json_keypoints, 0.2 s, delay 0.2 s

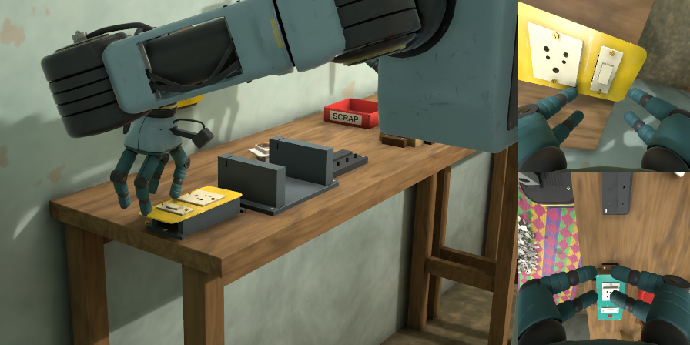R 397 -430 143, 0 0 -100, 100 0 0, 14, tips 19 -15 109, 19 15 109, -19 15 109, -19 -15 110. L 490 135 41, 10 5 -99, -24 97 2, 65, tips 19 40 124, 19 -41 125, -19 -37 124, -19 37 124. Base. Camera -311 898 434, 59 -75 -31, -79 -62 0
{"right": {"points": [397.3, -429.8, 263.0, 380.4, -430.1, 143.0, 414.2, -430.1, 143.0], "thumb": [18.6, -15.0, 109.3], "index": [18.6, 14.9, 109.3], "middle": [-18.6, 15.1, 109.2], "ring": [-18.6, -15.4, 109.5]}, "left": {"points": [477.8, 129.6, 160.0, 479.5, 176.2, 41.6, 499.9, 94.2, 39.8], "thumb": [18.6, 39.6, 123.8], "index": [18.6, -41.2, 124.6], "middle": [-18.6, -36.6, 124.5], "ring": [-18.6, 36.9, 124.2]}, "base": [0.0, 0.0, 0.000]}

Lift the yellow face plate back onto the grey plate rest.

{"right": {"points": [397.9, -429.9, 262.7, 381.2, -430.2, 142.7, 414.6, -430.1, 142.7], "thumb": [18.6, -15.0, 109.2], "index": [18.6, 15.0, 109.2], "middle": [-18.6, 15.6, 109.4], "ring": [-18.6, -15.4, 109.6]}, "left": {"points": [478.6, 133.8, 172.0, 494.6, 192.7, 53.0, 482.9, 75.5, 51.8], "thumb": [18.6, 54.7, 131.3], "index": [18.6, -59.8, 132.0], "middle": [-18.6, -55.0, 131.1], "ring": [-18.6, 55.1, 130.8]}}
